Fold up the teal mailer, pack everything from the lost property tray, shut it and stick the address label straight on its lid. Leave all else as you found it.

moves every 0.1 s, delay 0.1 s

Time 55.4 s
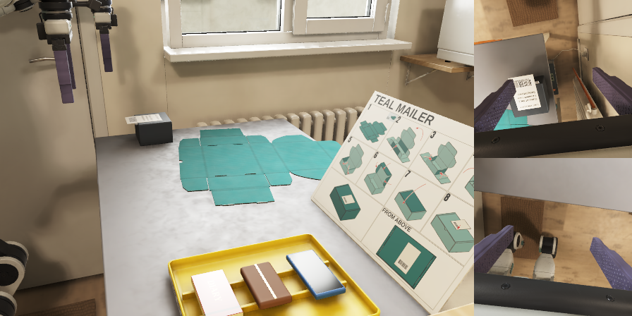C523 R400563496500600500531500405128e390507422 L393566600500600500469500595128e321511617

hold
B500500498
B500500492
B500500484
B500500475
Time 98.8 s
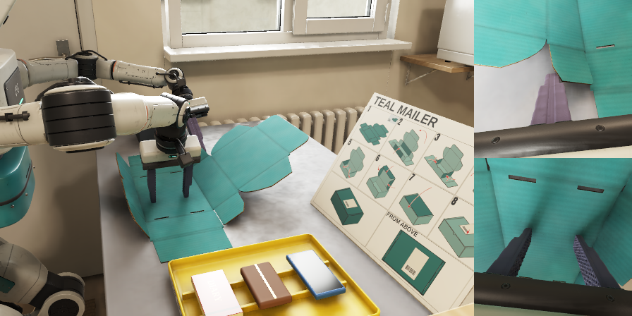C523 R460622477487593535406500466070e449541383 L476619540536570438410509458000e377563588

R501505500 L501503501500500501500
R500507500 L501504500500501502500
R501508500 L497505498
L491504495
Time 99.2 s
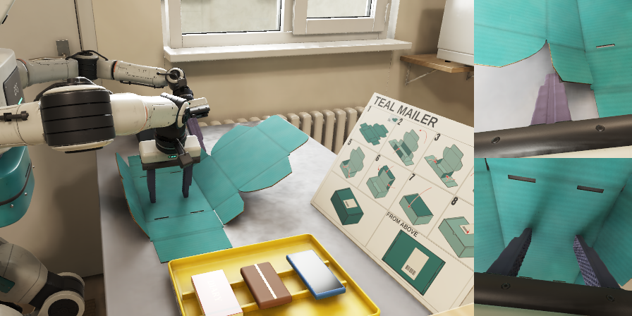C523 R460622477487593535406500466070e449542383 L476619540534570437409507459000e378563588

L480501487500500501500
L472498480
L472496483
L474497487
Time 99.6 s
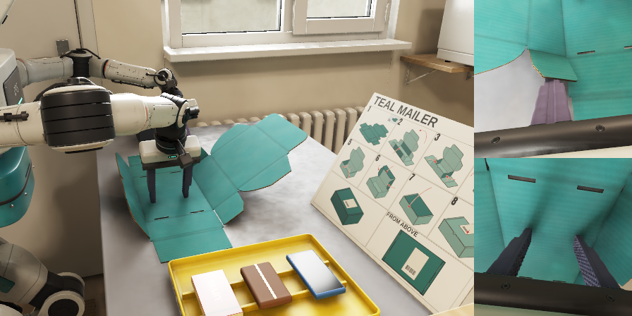C523 R460622477487593535406500466070e449542383 L466619534534570438409507459000e372562591

L480493488
L488487486
L500483481
L512481476e518489494
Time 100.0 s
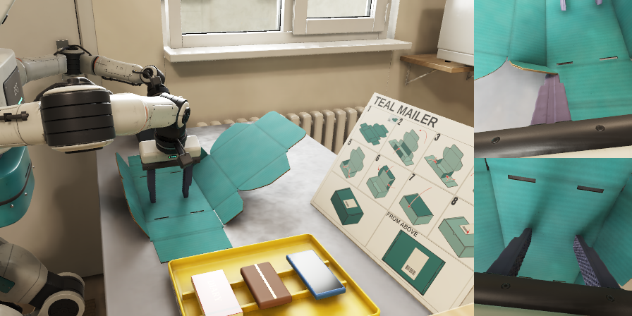C523 R460622477487593535406500466070e449542383 L459615528534570438409507458000e365560594

L520488476e525492489
L525498480e527497487
L526506482
L522508485
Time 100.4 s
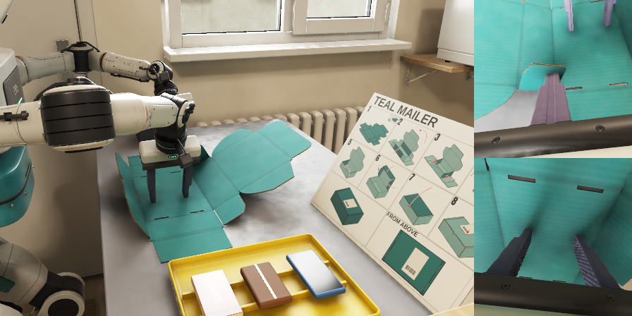C523 R460622477487593535406500466070e449542383 L468610518534570437409507459000e375557590

L504503498
L485496512
L473495520
L468498521
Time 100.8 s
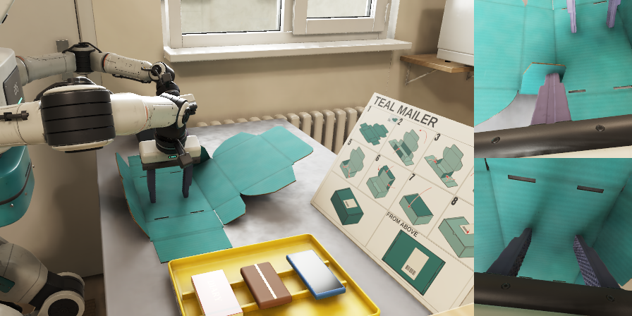C523 R460622477487593535406500466070e449541383 L466610519534570438409507459000e376557589

L464501522
L460504522
L457505520
L456505517
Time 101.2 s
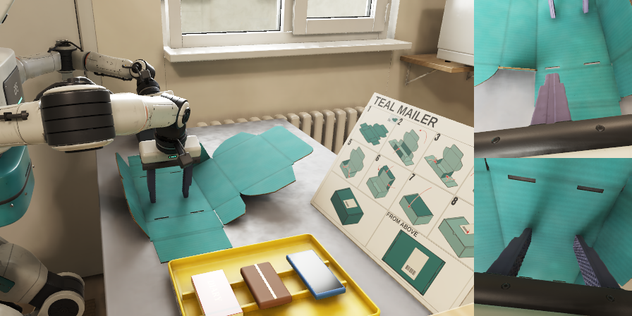C523 R460622477487593535406500466070e449541383 L449611529534570438409507458000e359558596

L455505509
L454506501
L453507495
L454508491
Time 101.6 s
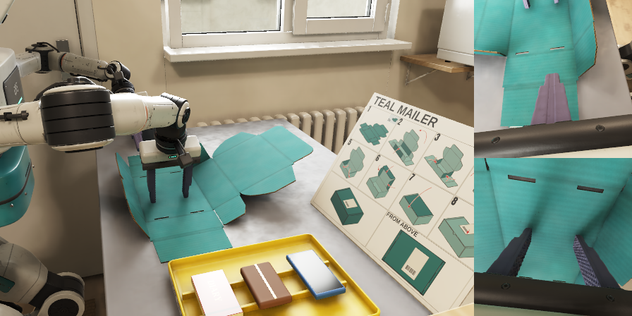C523 R460622477487593535406500466070e449541383 L429613531535570438409508458000e338559599

L458511484
L465514476
L481514467
L499512464
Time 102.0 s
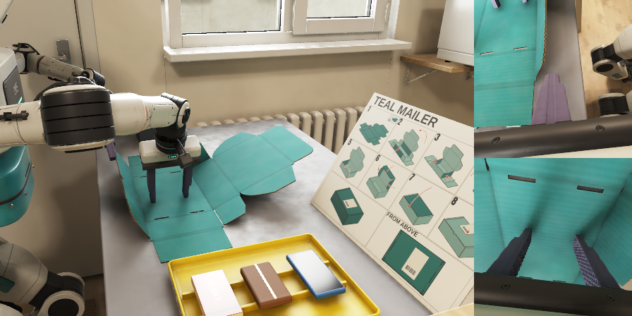C523 R460622477487593535406500466070e449541383 L412618523534570438409508458000e322559598

L522507481e538502506
L538502503e538499504
L537499511e530497502
L529497509e523498500
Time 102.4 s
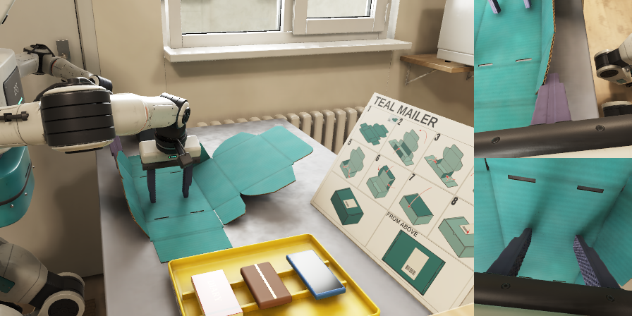C523 R460622477487593535406500466070e449542383 L422620517534570437409507459000e335560599

L525494506e519500499
L524491502
L522487490
L520484478
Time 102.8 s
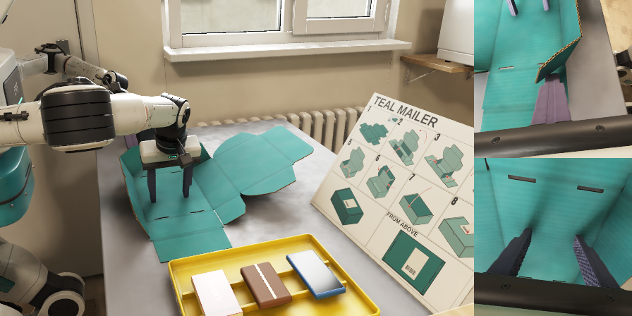C523 R460622477487593535406500466070e449542383 L432617518533570437409506459000e345559599

L512488473
L503494472
L496500472
L496502477
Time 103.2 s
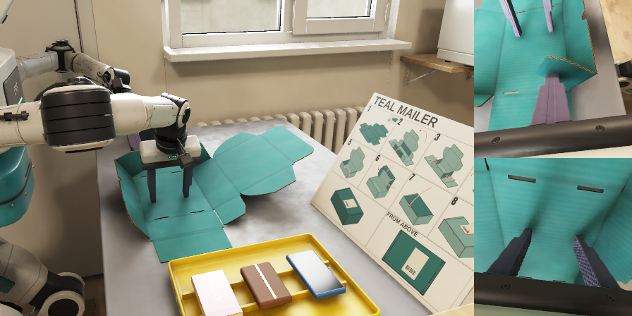C523 R460622477487593535406500466070e449542383 L436613506534571438409507459000e356557597

Re501503501 L502501508e495498501
L508499539501502500510
L505498542507513497500
L500497528512524495518
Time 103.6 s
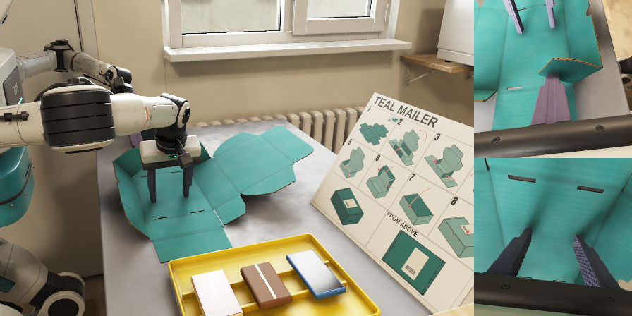C523 R460622477487593535406500466070e449542383 L437612513532572438408509462000e355557597

L499496521515529494500
L499496521516529494526
L499497521516529494500
L500498522516529494509e520489493
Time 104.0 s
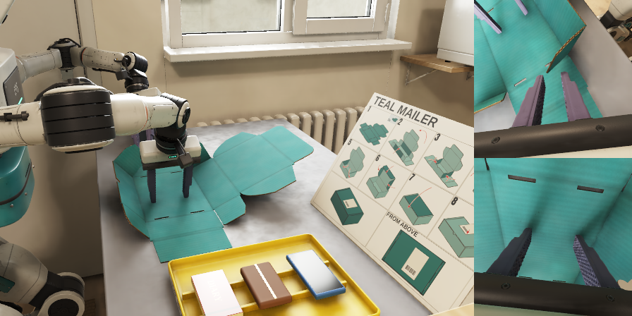C523 R460622477487593535406500466070e449542383 L436610523514583445403522507027e360555596

L500501523517529494500e518488493
L499503523517529494509e516490493
L499505523516529494500e513492494
L500506524516529494509
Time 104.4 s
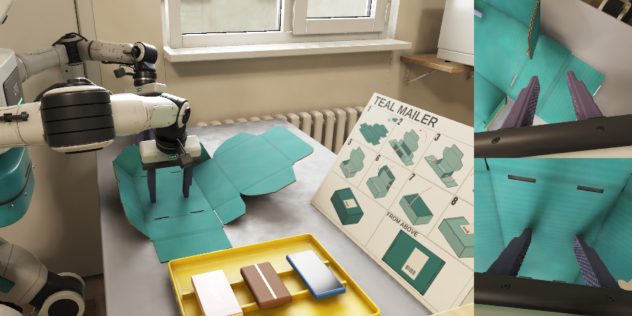C523 R460622477487593535406500466070e449542383 L436611533502593464419523554045e368551593

L501506525516529494500
L501507524516528494506
L502512520514525495500
L503516514511520496500
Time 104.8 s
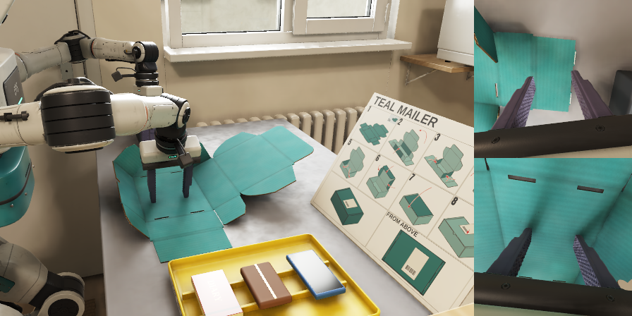C523 R460622477487593535406500466070e449542383 L436613543501599487452512587060e371549591

L502512507506511498500
L501504502502503499500
hold
hold
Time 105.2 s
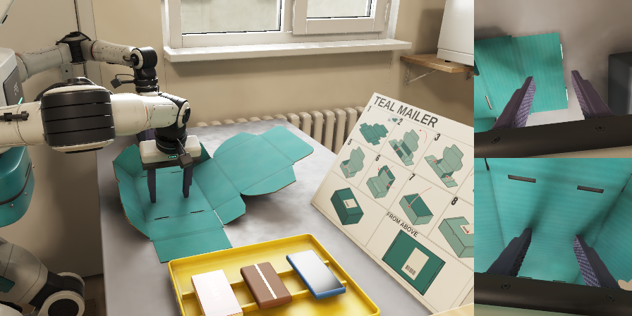C523 R460622477487593535406500466070e449542383 L436617546502600494466506594060e372549591

hold
hold
L501501501
hold
L501502500
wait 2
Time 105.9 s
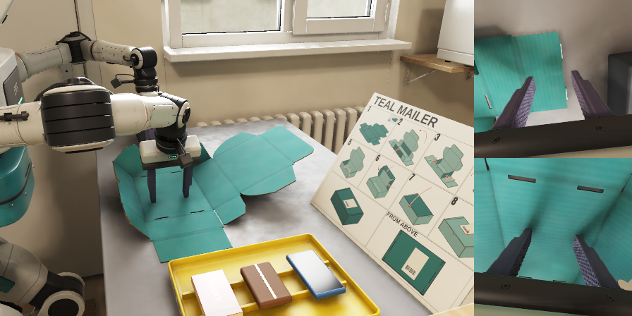C523 R460622477487593535406500466070e449542383 L436617546503600494465506594060e372550591

L502513497
R500508500 L504524494
L505519492
R499508501 L505507491
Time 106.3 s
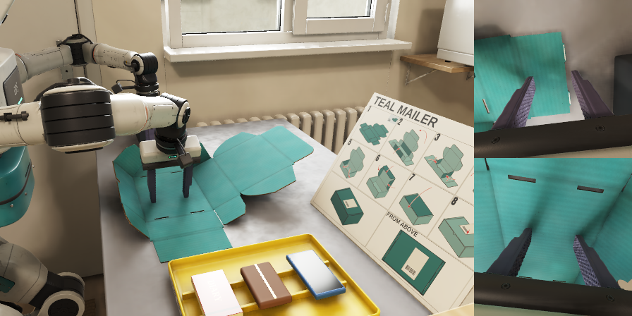C523 R460622477487593535406500466070e449542383 L437623545502600494465506594060e373552591

L505502490
R499508502 L504500492
L504495492498501499500e501495499
L504488492
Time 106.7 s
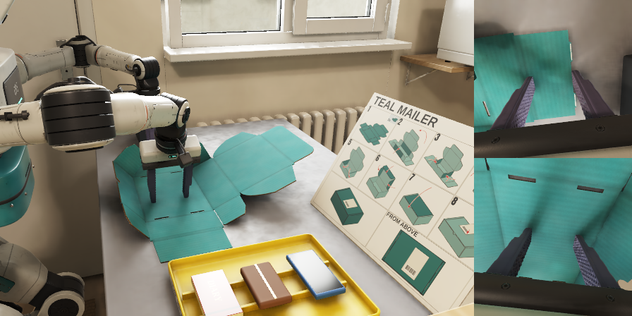C523 R460622477488593535406500466070e450541383 L438624543501600496465504594062e376552589

L504482490496501499500
L505480488494500498500
L506480486493500497500
L505482488491501496500
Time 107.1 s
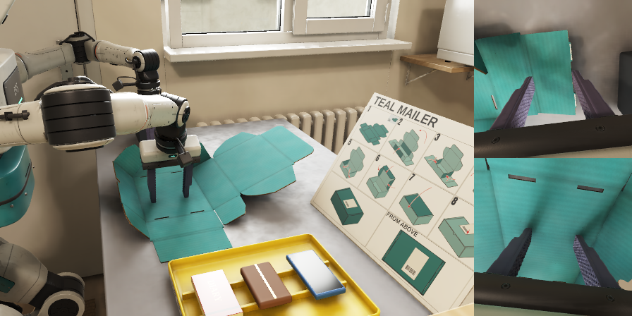C523 R460622477488593535406500466070e450541383 L438617542502600494465506594063e376549589

R499508501 L500494502489501496500
L495509517488500495500
R500508500 L494520518487500495500
R500508499 L496523511489500496500
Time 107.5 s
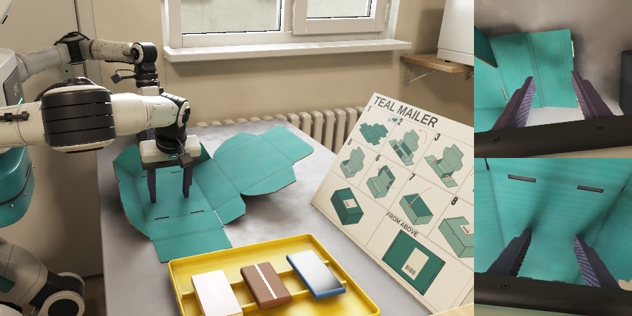C523 R460622477487593535406500466070e449542383 L438614544507598482466520592060e368551593

L501515501493500498500
L503505494
L504501490
L504500490
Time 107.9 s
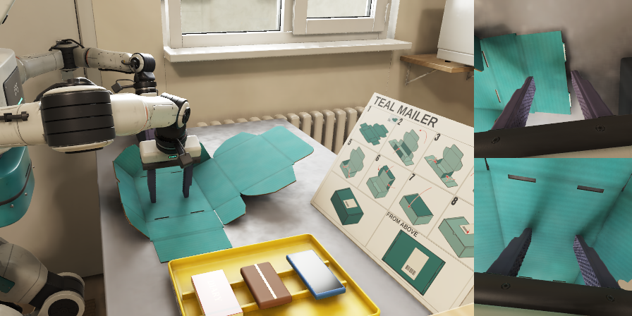C523 R460622477487593535406500466070e449542383 L437621545511595471468531589060e362556596

L504495493
L504489492
L504487490e505493498
L505488488e505493498
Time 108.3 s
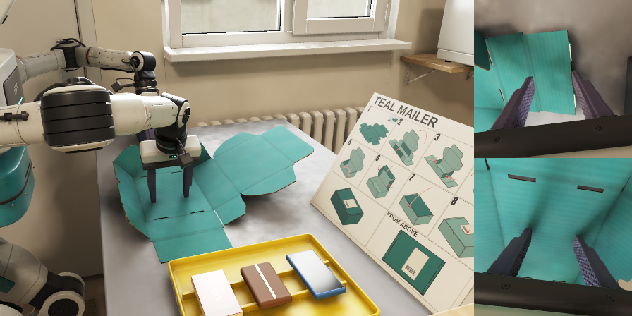C523 R460622477488593535406500466070e449542383 L438618543510596472467530590062e364555595

L506490485499500499500e509494496
L507492482500500500500
L508494479502501501500
L508497478505501502482
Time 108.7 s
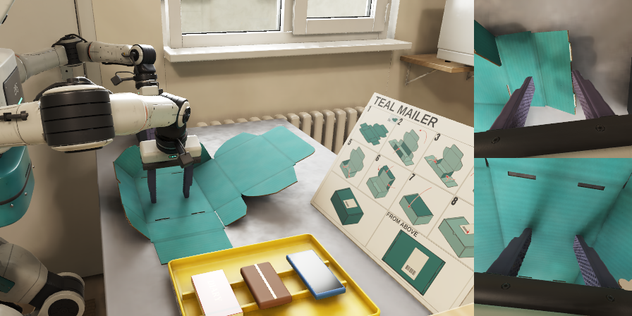C523 R460622477488593535406500466070e449542383 L439613540510596475466527590063e368552593

L507501480507501503500
L506503483509501503469
L504507487509501504500
L503508491509500503480
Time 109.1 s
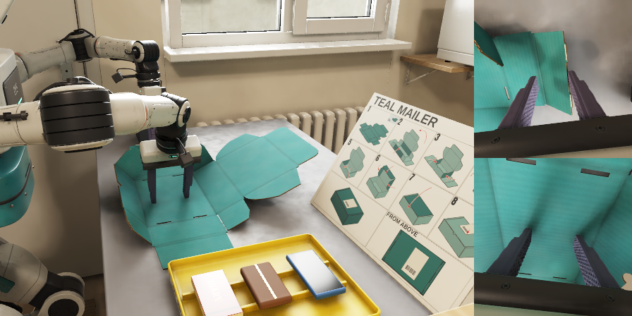C523 R460622476488593534406500466070e449542383 L441611536504600491466510593040e379547587

L502508493505500502500
hold
L502507491496501499477
hold
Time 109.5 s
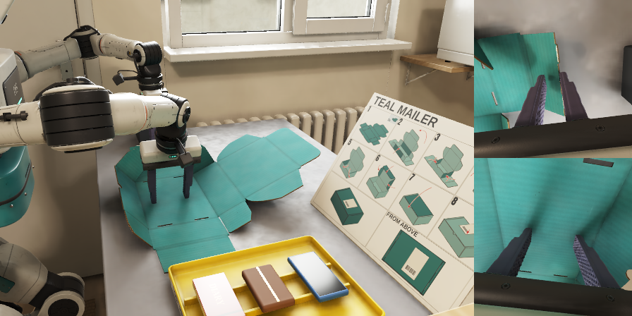C523 R460622476488593534406500466070e449542383 L441611536499600504465496594023e385544582

hold
hold
L501500501
hold
